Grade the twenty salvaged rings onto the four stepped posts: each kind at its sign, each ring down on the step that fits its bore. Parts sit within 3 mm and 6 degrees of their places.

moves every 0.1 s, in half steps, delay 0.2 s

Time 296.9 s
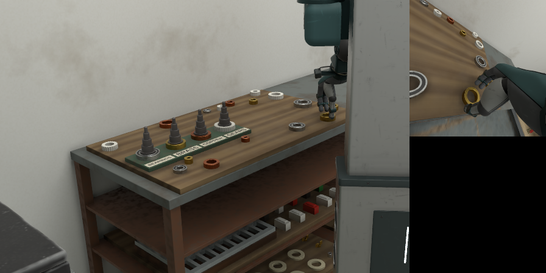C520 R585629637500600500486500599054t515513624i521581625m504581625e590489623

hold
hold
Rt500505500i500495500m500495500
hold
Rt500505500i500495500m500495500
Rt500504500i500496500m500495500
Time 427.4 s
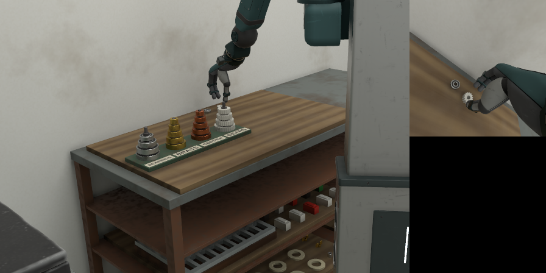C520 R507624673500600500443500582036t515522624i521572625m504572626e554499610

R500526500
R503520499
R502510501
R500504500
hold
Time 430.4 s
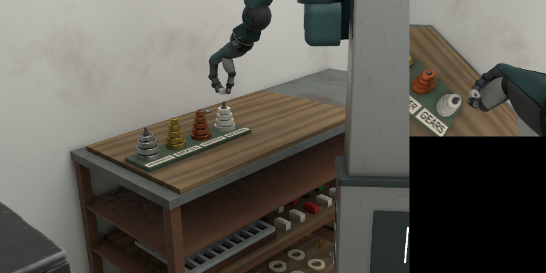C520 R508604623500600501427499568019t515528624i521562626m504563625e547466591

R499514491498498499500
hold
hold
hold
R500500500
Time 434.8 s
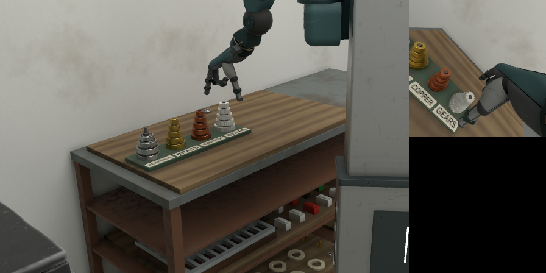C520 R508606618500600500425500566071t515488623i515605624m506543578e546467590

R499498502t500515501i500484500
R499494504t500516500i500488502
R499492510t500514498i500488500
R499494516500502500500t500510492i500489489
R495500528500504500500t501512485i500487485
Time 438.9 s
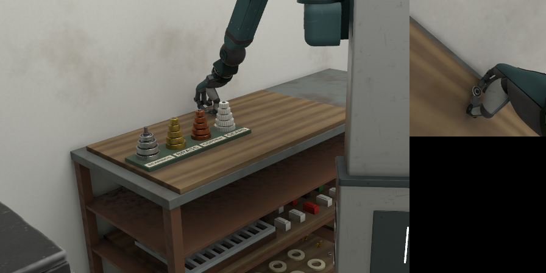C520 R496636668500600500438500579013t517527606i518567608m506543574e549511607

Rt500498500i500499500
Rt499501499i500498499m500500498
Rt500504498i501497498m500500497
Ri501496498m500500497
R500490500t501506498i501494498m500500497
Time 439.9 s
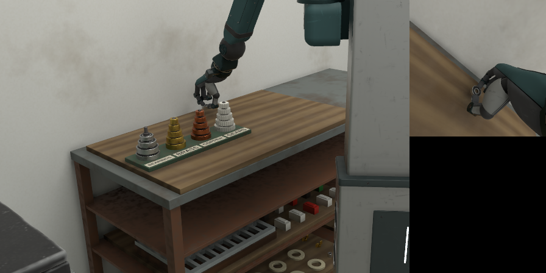C520 R495628664500600500436499577010t518529606i518564608m506543568e548502606

R462470409498484499500m500501498
R461476406500482500500i500495498m500501498
R459478403500482500500t499503499
R458478401498482499500t500504498i501494497m500501498
R458478401498482499500i501493497
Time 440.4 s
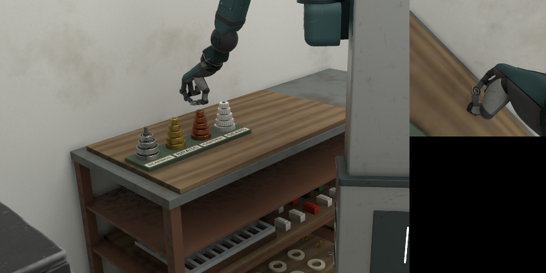C520 R486620641500600501426499567011t518529606i518564608m506544564e540489596

R458478401498480499500
R457478403500480500500
R457478403500480500500i501494497
R460480402498480499500
R460478402498480499500t499503498i501494498
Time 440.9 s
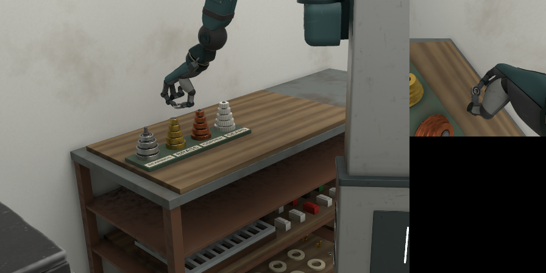C520 R475614615500600501415500552011t518529606i518564608m506545563e533481583

R459478399498480499500i501495498
R458478401499480502500
R460480402500480500500t500501499i501496498m500499501
R461484406498482499500m500499502
R467496419498484499500
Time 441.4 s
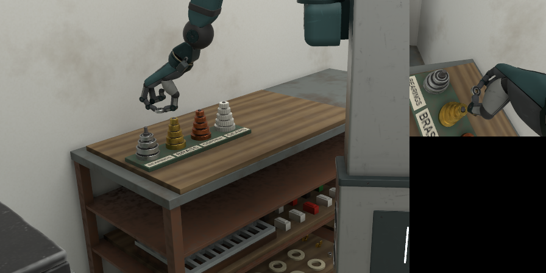C520 R464608589500600501406500535011t517529606i518564608m506545563e528476569

R475510436500488500500m500500502
R485520459499492502500i500497499
R492520480
R496512492m500500501
hold
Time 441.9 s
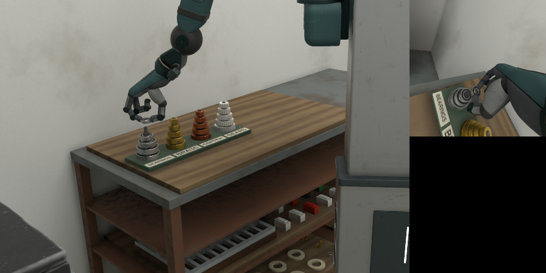C520 R458611575500600500403500526011t518529606i518564608m506544566e524479561

hold
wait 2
R502502501
R501506503
R499510502
R500510500
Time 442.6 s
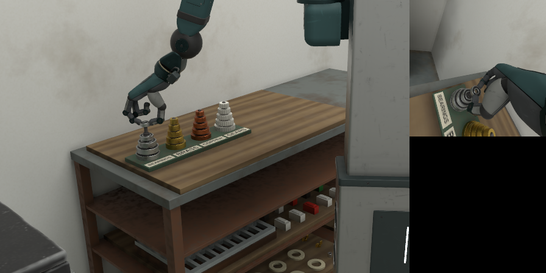C520 R458612575500600500403500526011t518529606i518564608m506544566e524480561

R501510498
R500510500
R500510500
R502510501
R502510501
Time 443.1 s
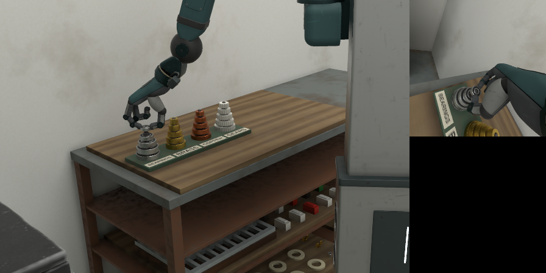C520 R458615575500600500403500526011t518529606i518564608m506544566e523482561

R500508500
R500504500
hold
hold
Rt499500499i500498499
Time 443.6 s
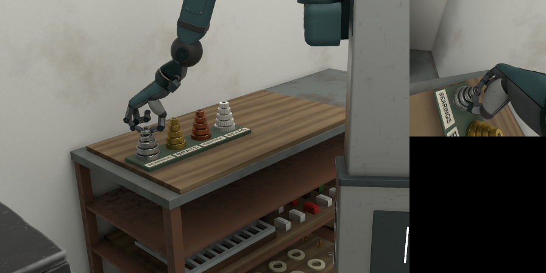C520 R458616575500600500403500526011t518529606i518564608m506544566e523484562

Rt499500500i500499500
Rt500498500i500502500
Rt500497500i500503500
hold
hold
R503494499t499496500i499505499m500499503
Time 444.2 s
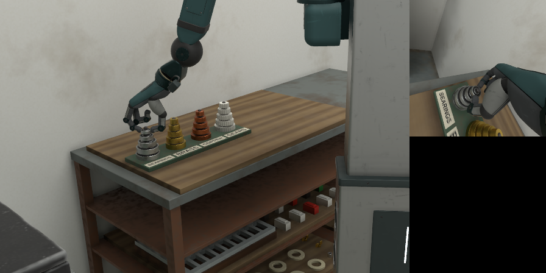C520 R458617575500600500403500526014t517526606i517567608m506544566e523484562

R503484499m500499505
R511472498t498491501i498510500m500500506
R525458494i499508500
R546452488t499495501m500500503
R567454483
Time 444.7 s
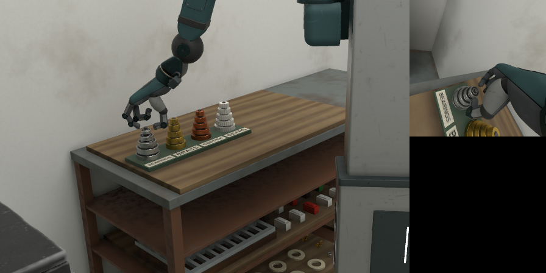C520 R460612574500600500403500526025t516519607i516575608m506544572e525477561

R583460480t501499500
R590468478
R594476478
R595478476499500497500
R588480478
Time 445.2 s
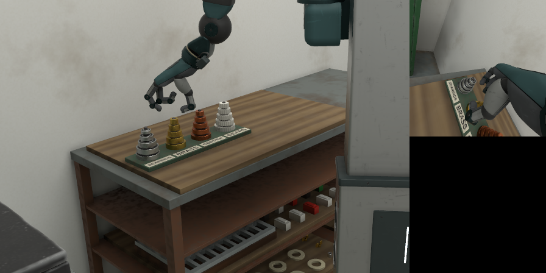C520 R480601570499600500404499526031t516515607i516579607m506543574e532462560

R576484482
R558488486
R539492490
R523496495500502500500
hold
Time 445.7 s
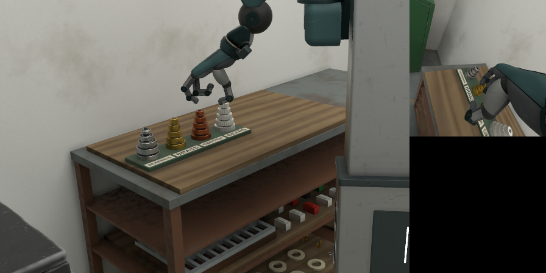C520 R500597565500600500404500527031t516515607i516579607m506543574e536456559

hold
hold
hold
hold
hold
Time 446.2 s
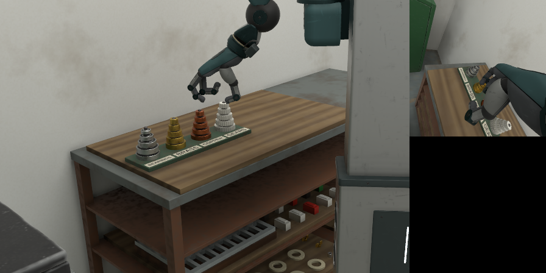C520 R502596564500600500404500527031t516515607i516579607m506543574e536456559

hold
hold
hold
hold
hold
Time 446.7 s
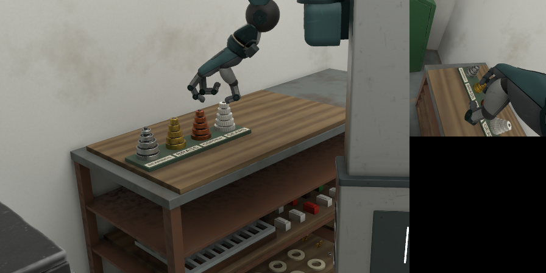C520 R502596564500600500404500527031t516515607i516579607m506543574e536456559

done
